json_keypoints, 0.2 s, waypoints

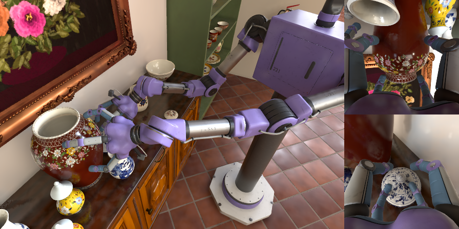R 845 -357 1007, 84 -4 -55, -42 -68 -60, 70, tips 0 -45 179, 45 0 179, 0 45 179, -56 -1 178. L 934 -164 1156, 67 -63 -38, 29 70 -65, 160, tips 0 90 179, 89 -1 179, 0 -90 179, -90 0 179. Camera 941 350 1701, -40 -60 -69, -84 55 0
{"right": {"points": [745.1, -351.7, 1072.7, 864.5, -325.9, 1033.9, 826.4, -387.3, 980.3], "thumb": [0.0, -44.6, 178.9], "index": [45.0, -0.3, 179.2], "middle": [0.1, 45.1, 179.1], "ring": [-56.5, -1.5, 178.5]}, "left": {"points": [853.1, -88.2, 1201.4, 960.1, -101.4, 1097.3, 908.0, -227.0, 1214.5], "thumb": [0.0, 89.6, 179.1], "index": [89.3, -0.5, 178.9], "middle": [0.3, -89.5, 178.7], "ring": [-90.1, -0.3, 178.9]}}

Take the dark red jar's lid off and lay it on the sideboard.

{"right": {"points": [745.1, -351.1, 1071.2, 864.8, -326.3, 1032.8, 826.6, -387.4, 979.3], "thumb": [0.0, -45.1, 178.6], "index": [44.9, -0.4, 179.3], "middle": [0.0, 45.2, 179.2], "ring": [-57.2, 2.8, 179.7]}, "left": {"points": [857.5, -43.1, 1215.7, 964.3, -56.3, 1110.7, 912.5, -182.3, 1230.0], "thumb": [0.0, 90.7, 178.8], "index": [90.3, -0.5, 178.8], "middle": [0.3, -90.5, 178.6], "ring": [-89.5, -0.4, 179.0]}}
